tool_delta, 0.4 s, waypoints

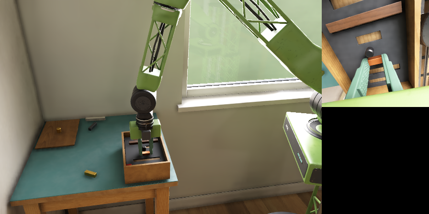R -60 626 833, 0 100 0, 99 0 16, 29. Base. Camera 681, 0 45 89, 100 0 0

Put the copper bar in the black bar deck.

R500500500500499500510 B500500500
